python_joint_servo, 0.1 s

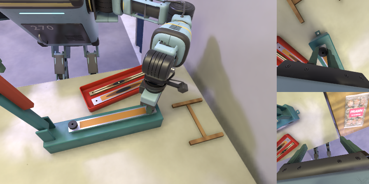R joints 148 31 -92 102 -65 96 -108, 464 -115 242, 0 0 -100, 0 -100 0, 110. L joints 126 62 -89 92 92 -94 92, 538 406 101, 1 1 -100, 88 -47 0, 28. Torso joints 339. Base. Camera 874 311 636, -60 8 -79, 8 100 4
right.servo_j([2.589, 0.537, -1.610, 1.782, -1.139, 1.680, -1.880])
right.gripper.move(0.110)
left.servo_j([2.198, 1.086, -1.558, 1.610, 1.598, -1.647, 1.604])
left.gripper.move(0.028)
torso.move(0.339)
base.move(0.000, 0.000, 0.000)

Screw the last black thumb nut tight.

right.servo_j([2.593, 0.536, -1.607, 1.780, -1.136, 1.683, -1.881])
left.servo_j([2.210, 1.081, -1.567, 1.602, 1.607, -1.653, 1.121])
left.gripper.move(0.000)
torso.move(0.337)
